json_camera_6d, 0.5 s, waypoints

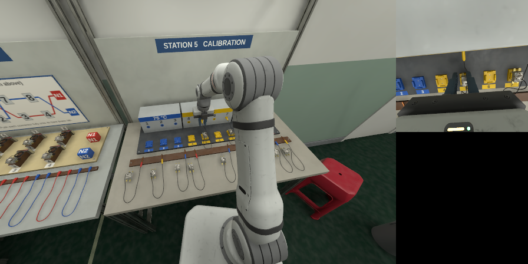R 27 -53 801, -1 63 78, 98 -13 12, 20. Base. Head 5 46. Camera 637, 0 -69 -72
{"arm": {"position": [0.027, -0.053, 0.801], "rotation": [-0.175, -0.768, 0.616, 0.985, -0.128, 0.120], "gripper": 0.020}, "base": [0.000, 0.000, 0.000], "head": [0.089, 0.808]}

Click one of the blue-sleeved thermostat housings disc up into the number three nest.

{"arm": {"position": [-0.069, 0.077, 0.676], "rotation": [-0.132, -0.735, 0.665, 0.991, -0.093, 0.093], "gripper": 0.041}, "base": [0.000, 0.000, 0.001], "head": [0.089, 0.808]}
